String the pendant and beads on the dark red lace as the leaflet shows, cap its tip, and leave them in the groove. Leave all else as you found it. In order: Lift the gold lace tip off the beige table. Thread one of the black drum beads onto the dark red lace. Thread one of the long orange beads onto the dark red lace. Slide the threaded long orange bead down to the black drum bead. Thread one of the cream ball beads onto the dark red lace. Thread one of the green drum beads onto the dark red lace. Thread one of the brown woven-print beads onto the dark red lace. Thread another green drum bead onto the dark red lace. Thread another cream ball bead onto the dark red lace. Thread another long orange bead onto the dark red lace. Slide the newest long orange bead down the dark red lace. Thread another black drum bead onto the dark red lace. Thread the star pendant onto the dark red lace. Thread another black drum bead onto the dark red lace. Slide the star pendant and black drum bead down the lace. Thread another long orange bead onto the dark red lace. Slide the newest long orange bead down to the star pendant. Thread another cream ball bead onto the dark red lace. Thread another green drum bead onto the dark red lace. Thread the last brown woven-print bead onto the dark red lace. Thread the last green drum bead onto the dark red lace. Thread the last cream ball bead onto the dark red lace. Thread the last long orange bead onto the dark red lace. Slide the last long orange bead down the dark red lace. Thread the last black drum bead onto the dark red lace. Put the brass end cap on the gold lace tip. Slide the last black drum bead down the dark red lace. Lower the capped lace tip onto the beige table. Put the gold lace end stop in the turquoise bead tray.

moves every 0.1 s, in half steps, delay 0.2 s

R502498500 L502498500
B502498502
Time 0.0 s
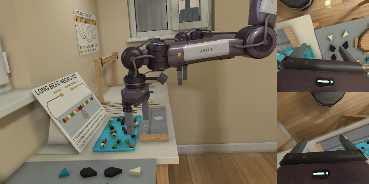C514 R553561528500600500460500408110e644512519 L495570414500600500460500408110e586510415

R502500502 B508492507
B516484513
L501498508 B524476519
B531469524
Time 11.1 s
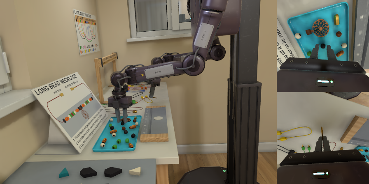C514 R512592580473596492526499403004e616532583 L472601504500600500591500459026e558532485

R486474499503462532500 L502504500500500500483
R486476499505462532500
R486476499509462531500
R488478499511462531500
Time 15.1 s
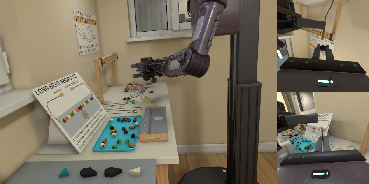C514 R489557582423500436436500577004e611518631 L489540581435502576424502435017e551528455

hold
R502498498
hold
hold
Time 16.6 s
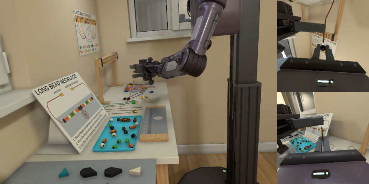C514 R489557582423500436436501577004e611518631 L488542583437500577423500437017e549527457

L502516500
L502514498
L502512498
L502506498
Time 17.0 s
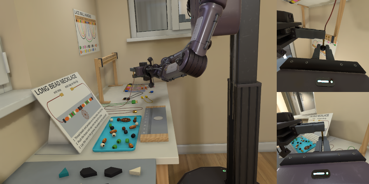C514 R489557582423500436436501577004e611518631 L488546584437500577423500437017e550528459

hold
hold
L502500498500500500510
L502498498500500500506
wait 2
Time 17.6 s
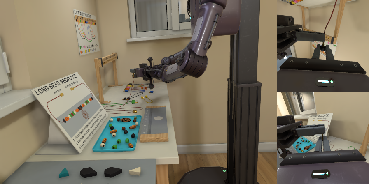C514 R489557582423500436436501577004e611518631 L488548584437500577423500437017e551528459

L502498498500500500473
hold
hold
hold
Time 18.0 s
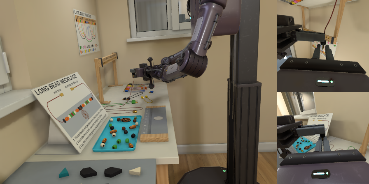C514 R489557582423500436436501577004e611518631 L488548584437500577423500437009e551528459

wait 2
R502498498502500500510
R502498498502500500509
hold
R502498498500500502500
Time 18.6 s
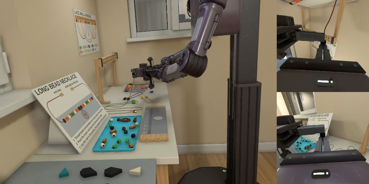C514 R489557582423500437437500577004e611518631 L488548584437500577423500437003e551528459

hold
hold
R502504498502500498500
R500516498504500496500
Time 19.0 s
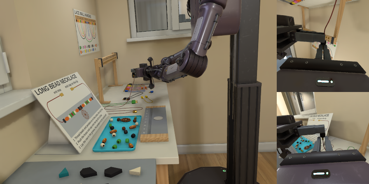C514 R489557582423500437437500577013e611518631 L488548584437500577423500437003e551528459

R496536500505500493500
R492560501511500487500
R484584502516500482500 L502500498
R476606502520500478500
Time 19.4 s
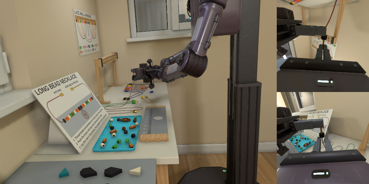C514 R488563582423505437436500577013e609519631 L488548584437500577423500437003e551528459

R470610505520500476500e432512501
R467600507518500476500e426506503
R489574515514500483512e452498505 L504496498
R531534525507500491500 L506492499
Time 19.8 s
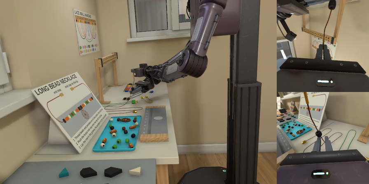C514 R482586583426526439436500577013e598521630 L488548584437500577423500437003e551529459

R559508532 L508490501
R567500532502500500500 L508488501
R553498525 L506490501
R534498515
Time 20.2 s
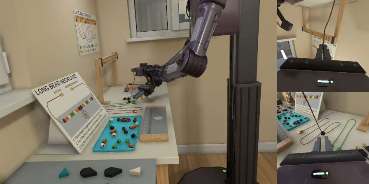C514 R489594589428534440436500577013e596519633 L489547584437500577423500437003e551528459

R519498506
hold
hold
hold
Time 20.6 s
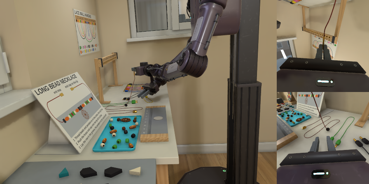C514 R495594592428534440436500577025e602516637 L489546584437500577423500437003e551528459

hold
hold
hold
hold
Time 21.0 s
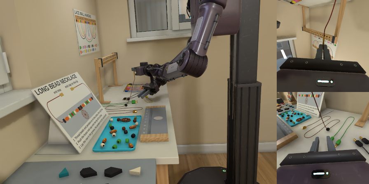C514 R495594592428534440436500577025e602516637 L489546584437500577423500437003e551528459

R502488498498500502500
R504474498496500504500
R503454494493500509500
R505432491487500515500
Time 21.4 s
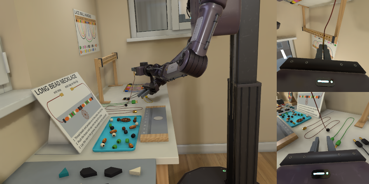C514 R495592592427533440436500577025e603515637 L489546584437500577423500437003e551528459

R507408489484502520500
R507392487480502522500e538486502
R502388484480500524500e534492497
R494398478482500522500
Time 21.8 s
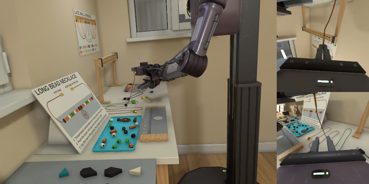C514 R496575591424518438437501578025e608512639 L489546585437500577423500437003e551528459

R477434468487500515500
R462468461
R467488469498500502500
R480496480
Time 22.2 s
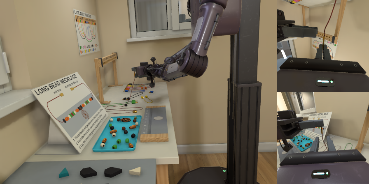C514 R493558585423501437437501577025e613511638 L489546584437500577423500437003e551529459

R493500489
hold
hold
R502498498500500502475
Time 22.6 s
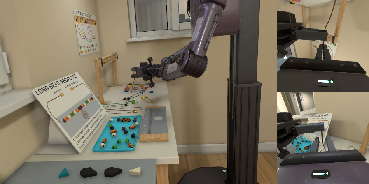C514 R488557582423500437437501577025e609515636 L489546584437500577423500437003e551529459

hold
hold
hold
hold
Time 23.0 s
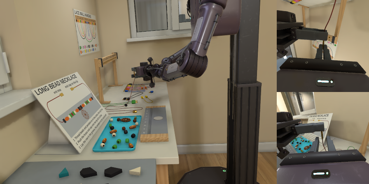C514 R488557582423499437437501577025e609515635 L489546584437500577423500437003e551529459

hold
R502498500
hold
hold
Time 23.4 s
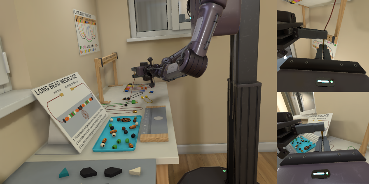C514 R488557582423499437437501577004e609515635 L489546584437500577423500437003e551529459

hold
L502498496500500502510
L502498496500500502509
L502498496500500500500
hold
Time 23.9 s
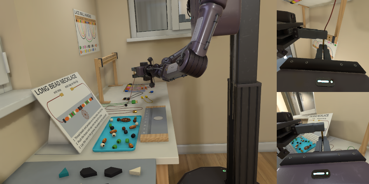C514 R488557582423499437437500577004e609515636 L489546585437500577423500437003e551529459

hold
hold
L505500493500500498512
L513500485500498496500
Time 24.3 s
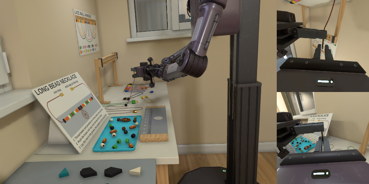C514 R488557582423499437437500577004e609515636 L489546584437500577423500437012e551529459

L519502470497494490500
L526506453496490484500
L518518438494484476500e524496461
L501532430493480467500e520494462
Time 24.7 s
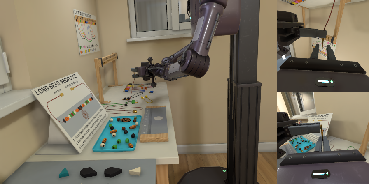C514 R488557582423499437437501577004e609515636 L491546581435504576424502435024e553529456

L490544421490476461500e521494464
L486550413488474457500
L485552409490472455500
L487554407490472455500
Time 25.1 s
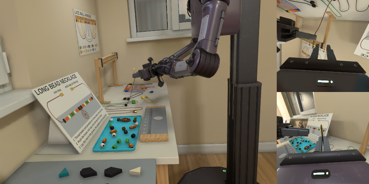C514 R489557582423499437437501577004e609515635 L492554566428525565437515424024e558527447

L489552407488472455500
L491552406487472453500
L491552408487472453500
L491550408488472455500
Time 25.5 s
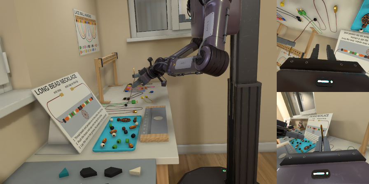C514 R489557582423499437437501577004e609515636 L488565545430555546462526411024e563525439

L493548408488472455500
L493550408487472453500
L495550406487472453500
L497550408487472453500
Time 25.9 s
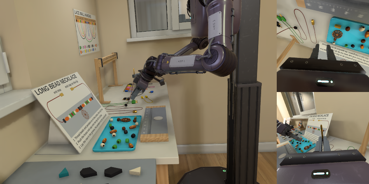C514 R488557582423499437437500577004e609515636 L486577525447581526492525404024e569526438

L498546414488472455500
L500542422490474457500
L502534438493480465500
L502524456493486473500
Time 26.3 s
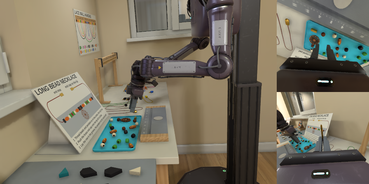C514 R489557582422500437437500578004e609515636 L484588504474596508520514403024e575535460

L499516466494490480500
L500512476497492486500
L500506484497494492500
hold
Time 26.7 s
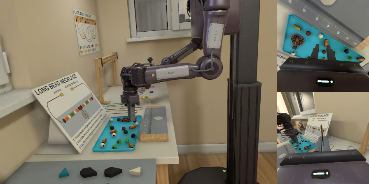C514 R488557582423499437437501577004e609515636 L484594493496600501534503406024e570535473

hold
L502500500500500500500
L502500498
L502504498
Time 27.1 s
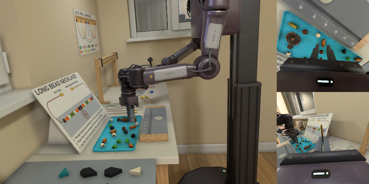C514 R488557582423499437437501577004e609515636 L484595491499600500537500407024e568535474

L502512498
L504522500500500498500
L504530500
L502530500e485496473
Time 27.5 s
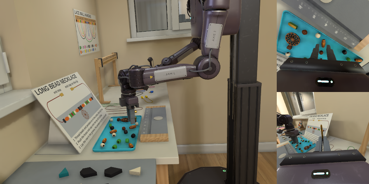C514 R488557582423499437437501577004e609515636 L485597491500600500537500407024e568535473

L502526498
L502516498
hold
L502500500500500502484
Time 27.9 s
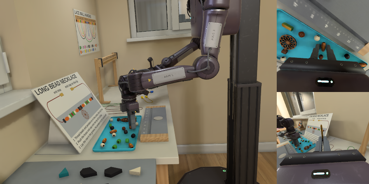C514 R488557582423499437437501577004e609515636 L485603491501600500537499407024e566534468

hold
hold
hold
hold
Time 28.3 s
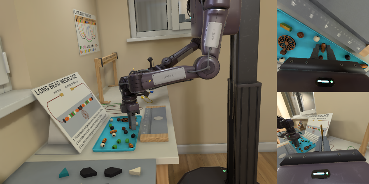C514 R489557582423499437437500577004e609515636 L485604491500600500537500407020e566534467

hold
L502494498
L502484498
L500468504500502502500
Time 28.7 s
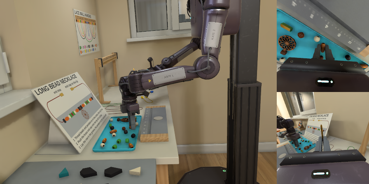C514 R488557582423499437437501577004e609515636 L485604491500600500537500407015e566534468

L502452516503504508500
L503448532504510518500
L503452550506516525500
L502454564509522533500
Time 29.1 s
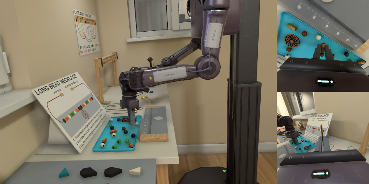C514 R488557582423499437437501577004e609515636 L485597493497600501535502407015e568535471

L503450576512524541500
L506446582512526543500
L506444586512528543500
L507444588512528545500
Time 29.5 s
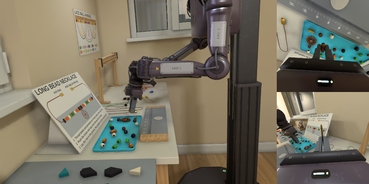C514 R489557582423499437437501577004e609515636 L485586507473596509519514403015e575534459

L509442588514528545500
L508442586514528545500
L508440586512528545500
L510438583512526545500
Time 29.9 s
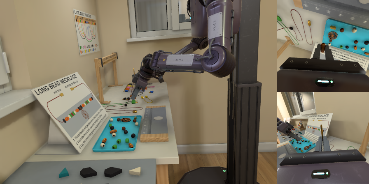C514 R488557582423499437437500577004e609515636 L487574526447581525491525403015e566525438

L510438583512526545500
L510438585510526545500
L512438585510526545500e475510537
L514436585512526545500e475510537
